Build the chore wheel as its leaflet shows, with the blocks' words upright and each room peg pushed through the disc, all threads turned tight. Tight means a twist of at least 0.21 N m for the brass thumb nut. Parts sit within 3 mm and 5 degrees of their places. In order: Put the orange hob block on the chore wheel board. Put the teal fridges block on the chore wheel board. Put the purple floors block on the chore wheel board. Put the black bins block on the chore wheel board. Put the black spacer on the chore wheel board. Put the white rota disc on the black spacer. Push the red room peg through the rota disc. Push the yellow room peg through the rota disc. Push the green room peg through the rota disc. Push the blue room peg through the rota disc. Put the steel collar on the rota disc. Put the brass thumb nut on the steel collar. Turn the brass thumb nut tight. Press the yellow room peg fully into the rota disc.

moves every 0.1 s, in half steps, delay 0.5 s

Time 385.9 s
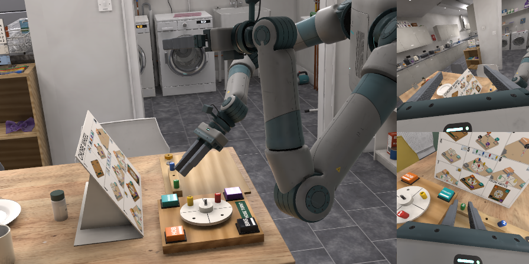C519 R476658618430563466456500590031e545586718 L492545554433514573575511566128e550617491

R501498498
hold
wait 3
R495510497
R490522495
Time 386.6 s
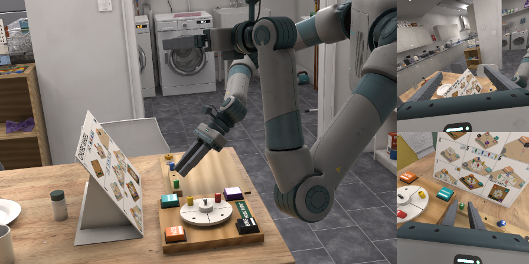C519 R476658618430563466456500590031e545587718 L492545554433514573575511566128e550617491

R485534492
R483538490
R485534492
R488528495
hold
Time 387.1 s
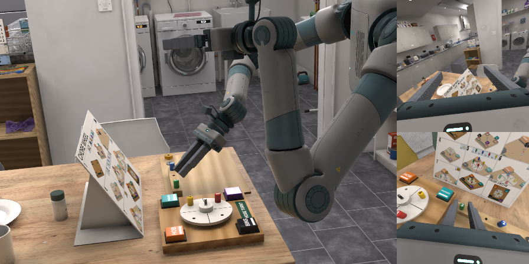C519 R475659618430563466456500590031e545587718 L492545554433514573574511566128e550617491

R499508498
hold
hold
R500498500500500500470
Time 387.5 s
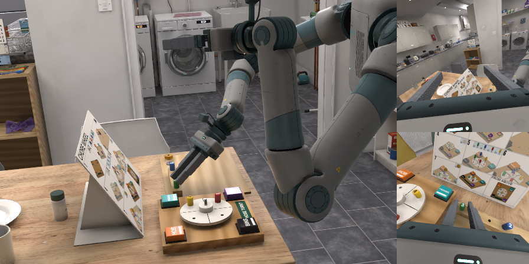C519 R473665617430563466456500590031e545590715 L492545554433514573574511566128e550617491

hold
hold
R502498501
hold
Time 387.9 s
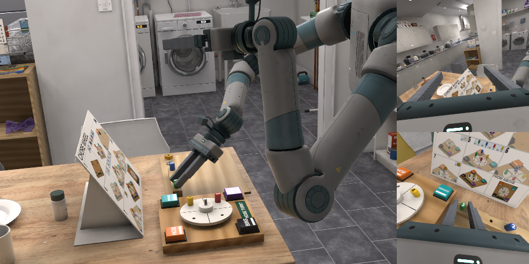C519 R472666616430563466456500590031e544592714 L492545554433514573574511566128e550617491

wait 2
R502480499
R502460499
R500438500
R505428496
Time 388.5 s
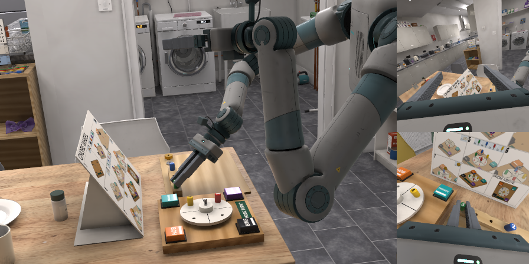C519 R472666616430563466456500590016e544591714 L492545554433514573574511566128e550617491

R516426477
R534432453
R554444420
R570460395
R580474379
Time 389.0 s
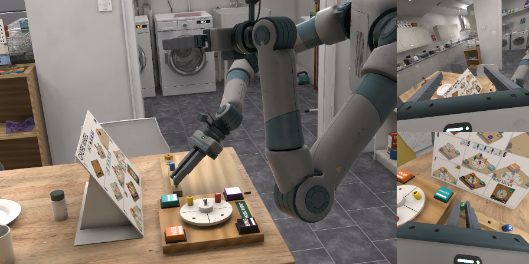C519 R472662616430563466456500590016e544589715 L492545554433514573575511566128e550617491

R584486374
R588494371
R588500371
R586508373
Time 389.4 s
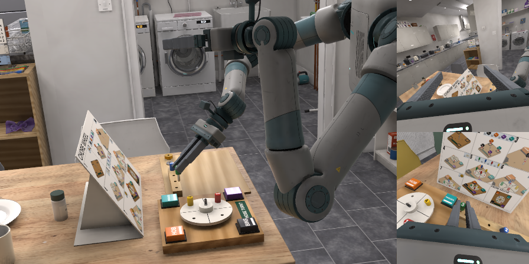C519 R476652611430563466456500590016e540584713 L492545554433514573574511566128e550617491

R582516379
R573522394
R560526412
R545528439
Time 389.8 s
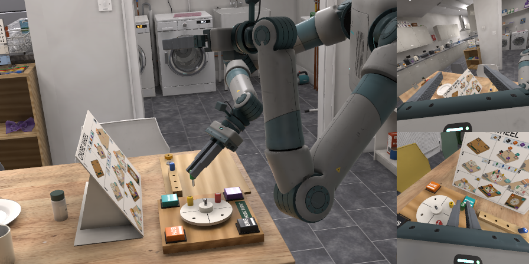C519 R488649592430563466456500590016e535590698 L492545554433514573574511566128e550617491

R529526463
R516520483
hold
hold
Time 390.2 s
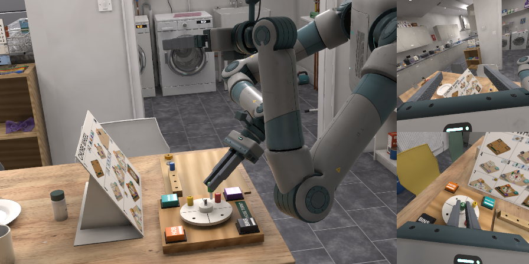C519 R500651572430563466456500590016e532599678 L492545554433514573574511566128e550617491

hold
R502498501
hold
hold
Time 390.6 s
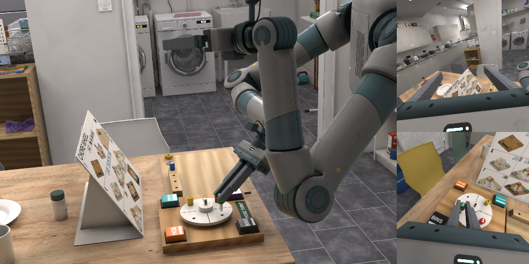C519 R506655564430563466456500590016e534604669 L492545554433514573574511566128e550617491

hold
hold
hold
R501498504
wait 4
R502504499
R501510498499500498500
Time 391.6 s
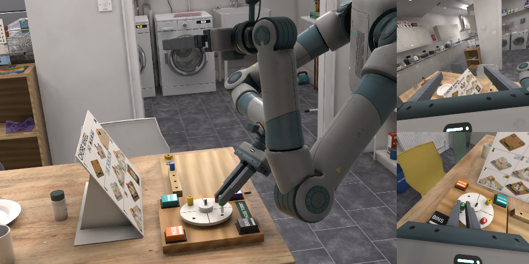C519 R506656564430563466456500590016e534604669 L492545554433514573574511566128e550617491

R503518497
R502522499
R502526501
R503524503
R506522505
hold
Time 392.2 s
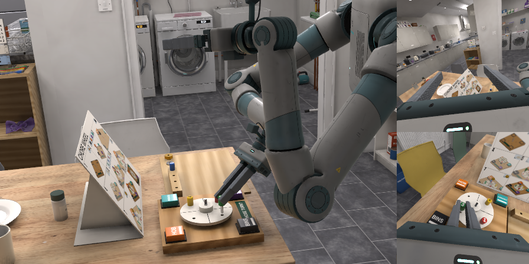C519 R506656564430563466456500590016e534605669 L492545554433514573574511566128e550617491

hold
hold
hold
hold
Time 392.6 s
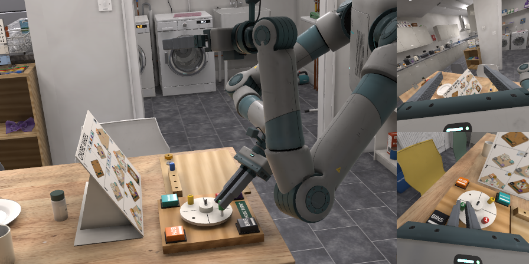C519 R506660564430563465456500590016e535606669 L492545554433514573574511566128e550617491

R503508503
R501512504
R501520504
R503526503
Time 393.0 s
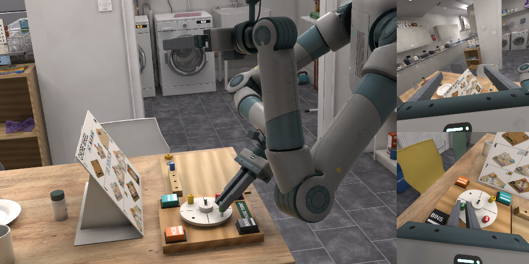C519 R506661564430563465456500590016e535607669 L492545554433514573574511566128e550617491

R503530503
R503530503
hold
hold
hold
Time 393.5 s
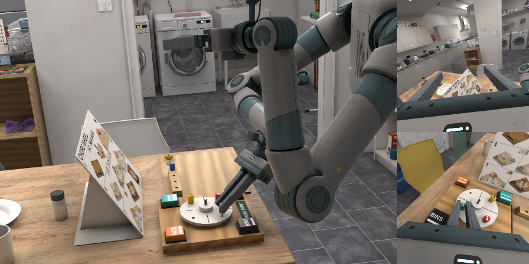C519 R506662564430563465456501590016e536607669 L492545554433514573574511566128e550617491

R501522504
R501516504
R501510504
R504508505
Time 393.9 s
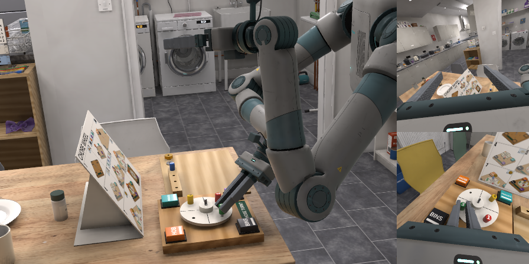C519 R506663564429561465456501590016e536609669 L492545554433514573574511566128e550617491

R504512505
R504516505
R504522505
R504526505
hold
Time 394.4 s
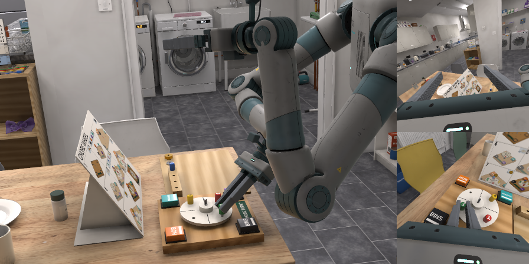C519 R506663564430562465456501590016e536608669 L492545554433514573574511566128e550617491

hold
hold
R502522506
R502516506
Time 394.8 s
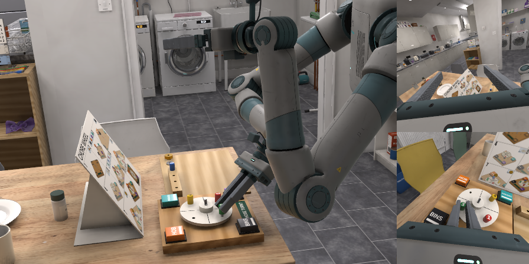C519 R506663564430562465456501590016e536608669 L492545554433514573574511566128e550617491

R503498503
R503492503
R503496503
R503502503
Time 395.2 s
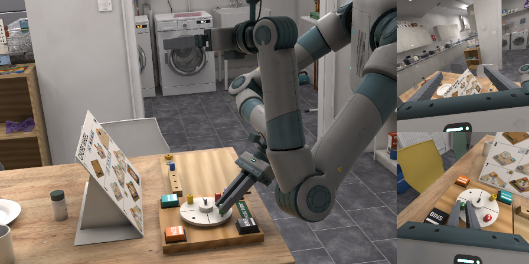C519 R506663564429561465456501590016e537609670 L492545554433514573574511566128e550617491

R503508503
R503512503
R503512503
hold
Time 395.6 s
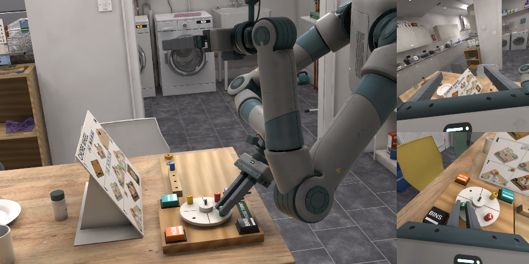C519 R506665564431563465456501590017e536609670 L492545554433514573574511566128e550617491

hold
R503504503
R504498501
R504494499
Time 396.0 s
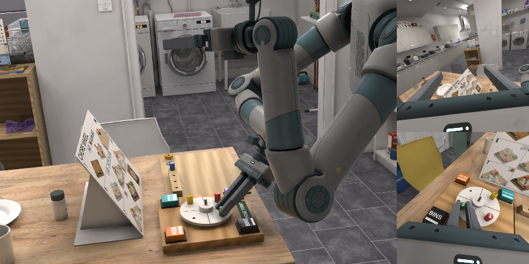C519 R506665564430563465456501590017e537609669 L492545554433514573574511566128e550617491

R503490497
hold
R503492497500500500514
hold
hold
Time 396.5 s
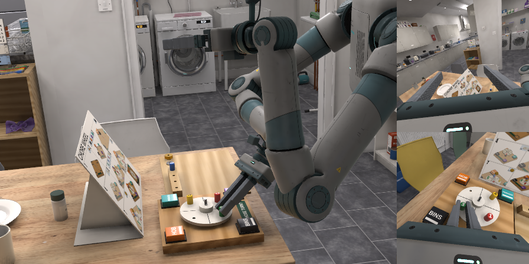C519 R506665564430563465456501590017e537609669 L492545554433514573574511566128e550617491

hold
R503496503
R510482505
R515466510
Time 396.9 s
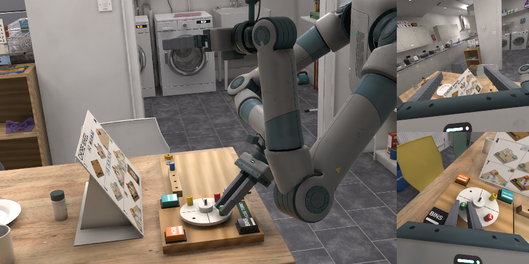C519 R506664564431564466456500590031e536608668 L492545554433514573575511566128e550617491

R516458518
R507458533
R491466563
R473472595e494456593
R459480624501504502500
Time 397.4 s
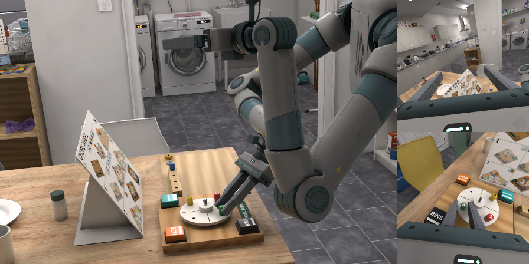C519 R507663564431564466456500590031e536608668 L492545554433514573574511566128e550617491

R450486639501506502500
R444488645499508502500
R442492648498510501500
R439492649498510501500
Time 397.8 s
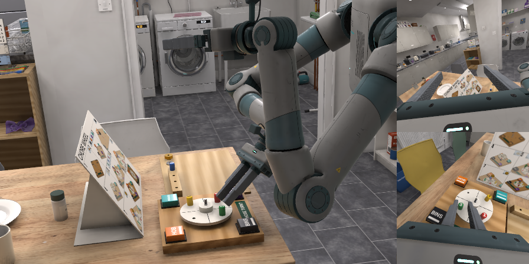C519 R508657568431563466456500590031e535605673 L492545554433514573575511566128e550617491

R439496651501510502500
R439496651501510502500
R439498649501510502500
R439500649499510502500
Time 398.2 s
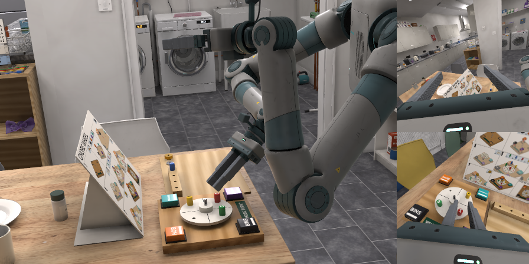C519 R501655587430563467458500591031e536598692 L492545554433514573575511566128e550617491

R436502647499510502500
R436504645
R438506639501506502500
R444508622
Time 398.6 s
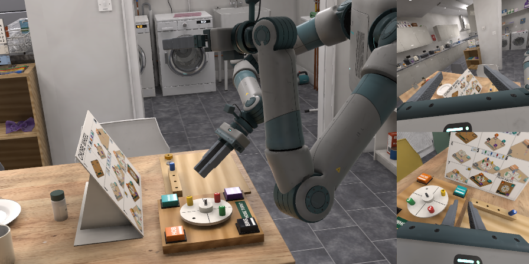C519 R491654610428563471463500593031e543591712 L492545554433514573575511566128e550617491

R453512603
R463512575500502500500
R473514549
R485510527
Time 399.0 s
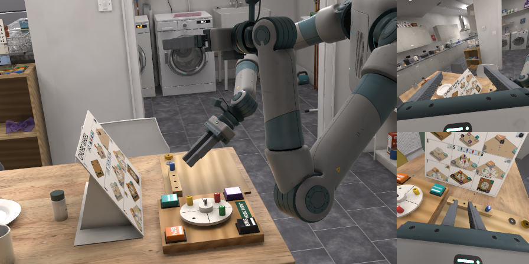C519 R481655633426562474468500595031e552584727 L492545554433514573575511566128e550617491

hold
hold
R501498502
hold
